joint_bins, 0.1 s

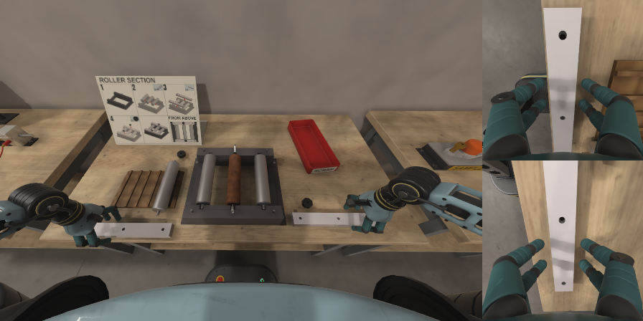R joints 82 101 -107 130 -106 70 -147, 300 -384 46, 0 0 -100, 100 -3 0, 52, tips 18 -34 131, 19 34 131, -19 34 131, -19 -33 131. L joints 69 109 -100 127 -103 63 19, 268 438 32, -1 0 -100, 100 -1 -1, 52, tips 19 34 130, 19 -34 131, -19 -34 131, -19 34 131. Torso joints 713. Base. Head 0 53. Camera 126 0 585, 61 0 -80, 0 -100 0

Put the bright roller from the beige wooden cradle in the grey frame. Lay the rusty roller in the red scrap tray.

139 132 138 132 140 145 142 122 128 128 128 128 128 128 128 128 128 128 128 128 130 132 135 132 133 135 113 121 128 128 128 128 128 128 128 128 128 128 128 128 128 128 128 128 128 128
